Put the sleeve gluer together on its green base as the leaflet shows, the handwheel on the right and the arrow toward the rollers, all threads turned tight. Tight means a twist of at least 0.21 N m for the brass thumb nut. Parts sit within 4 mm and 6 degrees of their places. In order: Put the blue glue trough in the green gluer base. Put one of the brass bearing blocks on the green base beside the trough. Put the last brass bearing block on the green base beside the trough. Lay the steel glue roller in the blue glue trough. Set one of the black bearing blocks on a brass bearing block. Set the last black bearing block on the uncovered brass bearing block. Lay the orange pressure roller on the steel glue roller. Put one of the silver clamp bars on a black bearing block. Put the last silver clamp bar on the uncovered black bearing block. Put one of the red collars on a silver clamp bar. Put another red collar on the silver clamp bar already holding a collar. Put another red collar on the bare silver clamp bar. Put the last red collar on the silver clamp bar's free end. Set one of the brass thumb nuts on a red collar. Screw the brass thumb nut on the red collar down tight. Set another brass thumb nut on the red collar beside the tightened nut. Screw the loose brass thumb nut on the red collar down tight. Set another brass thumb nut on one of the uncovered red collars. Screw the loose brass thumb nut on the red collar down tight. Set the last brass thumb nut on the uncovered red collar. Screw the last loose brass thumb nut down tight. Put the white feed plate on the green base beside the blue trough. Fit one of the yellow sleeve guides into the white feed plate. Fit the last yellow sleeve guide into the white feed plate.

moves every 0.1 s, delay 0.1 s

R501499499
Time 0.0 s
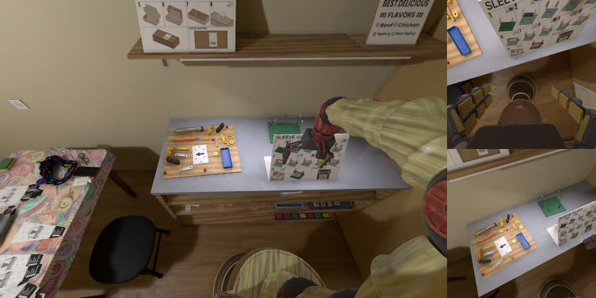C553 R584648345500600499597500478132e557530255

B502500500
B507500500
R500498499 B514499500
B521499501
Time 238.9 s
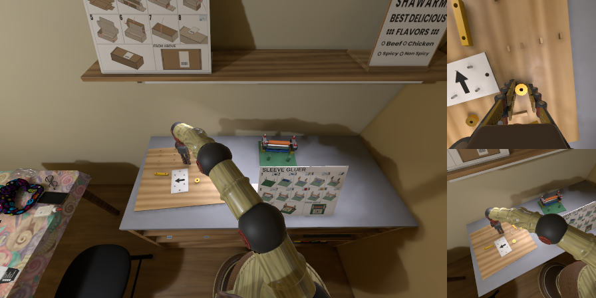C553 R445725401500600500510500600028e496606321

hold
hold
R501486498
R501473498
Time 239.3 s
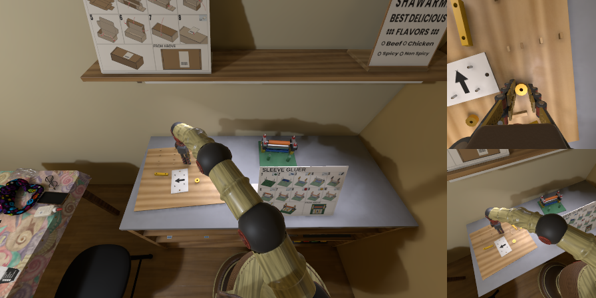C553 R445725401500600500510500600028e496606321

R501460499
R504458498
R511463500500498500500
R521470501500496500500
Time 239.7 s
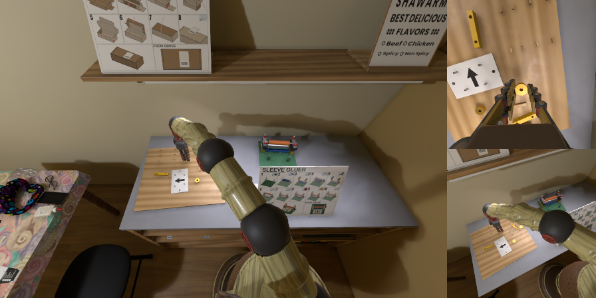C553 R446713401500600500510500600028e498598319

R533479502500494500500
R542484502500493500500
R551487502500492500500
R555486503500491500500
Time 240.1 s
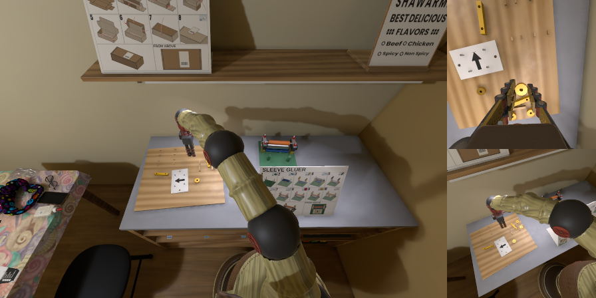C553 R458704402500600500502500600028e505588317

R558485503500490499500
R558485504500490499500
R558486504500490499500
R558486503500490499500
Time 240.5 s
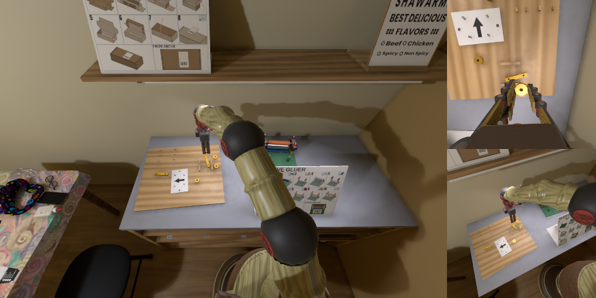C553 R480699404499600501489499599028e517579316

R558486503500490499500
R558485504500490499500
R559486504500490499500
R559487503500490499500
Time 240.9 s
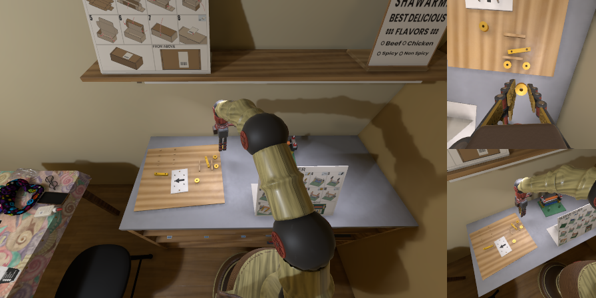C553 R503694406499600500475499597028e528572315

R559489503500490499500
R558490503500490499500
R558492504500490499500
R559493504500490499500
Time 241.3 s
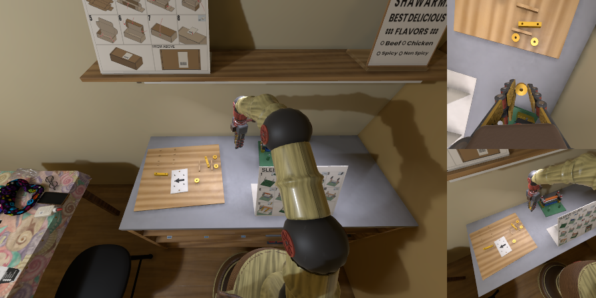C553 R526690408499600500461500592028e540569315

R559495504500490499500
R559496504500490499500
R559497503500490499500
R559498503500490500500
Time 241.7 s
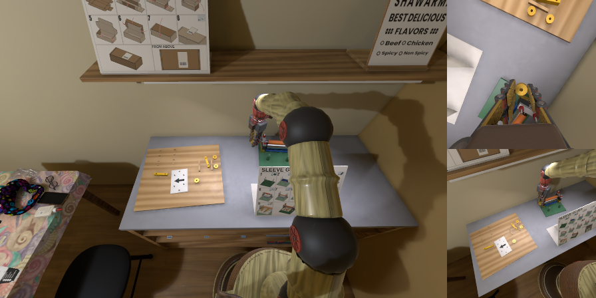C553 R550688410500600500448500585028e550569316

R559498503500490500500
R559497504500490499500
R559498504501490499500
R559498504501490499500
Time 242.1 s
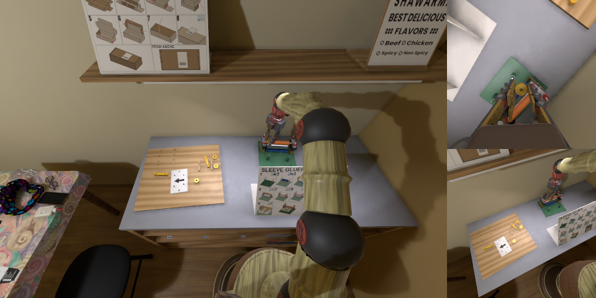C553 R573689411499600499436500577028e562571317

R557498503500490499500
R554498503500491499500
R548498502500492500500
R541498502501493500500
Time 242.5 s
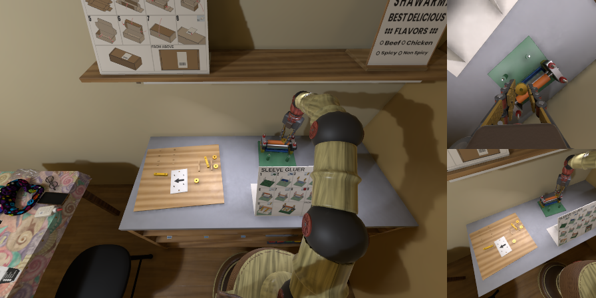C553 R596689413500600499426500567028e572576319

R534498501501494499500
R527497501500496499500
R519497500500497499500
R512498500
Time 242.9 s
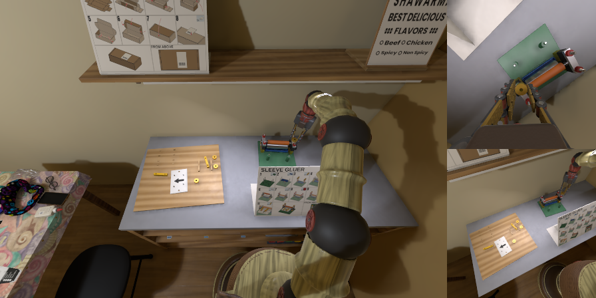C553 R611688414499600500421500561028e579580320

R506499499
hold
hold
R499498499500499500500
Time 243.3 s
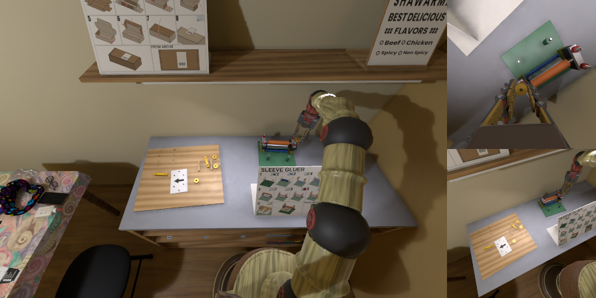C553 R614689415500600500420500560028e581581321

hold
hold
R500498498
hold
hold
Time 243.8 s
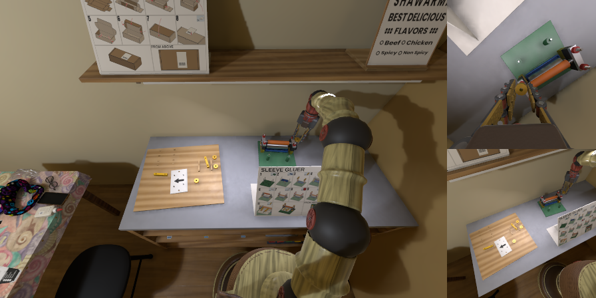C553 R614689415500600500419500559028e581581321

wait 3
R500498499
hold
R499498499
hold
hold
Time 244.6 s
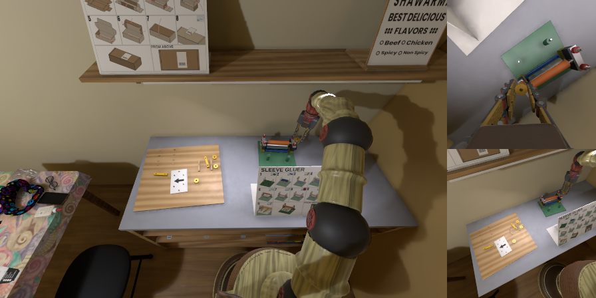C553 R614689415500600500419500559028e581581321

hold
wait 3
R502505503
R504511507
R504513506
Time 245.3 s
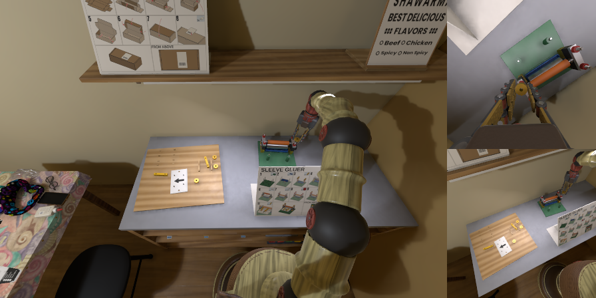C553 R614690416500600500419500559028e581582322

R502509502
R500505498
R499504497
R500505499
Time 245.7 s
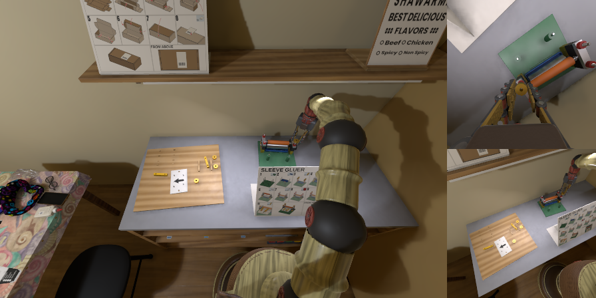C553 R615695417500600499419500559028e582586323

R500506499
R500505499
hold
hold
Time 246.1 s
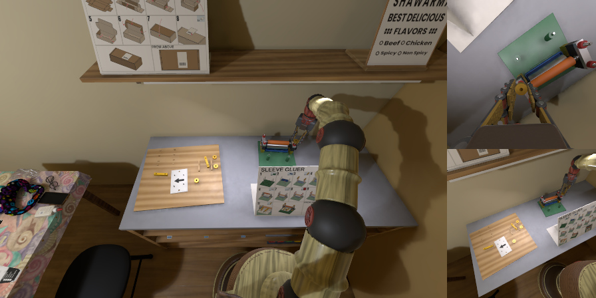C553 R615695418500600500419500559027e582587325

R500497498
R499490498
R499483497
R498479495
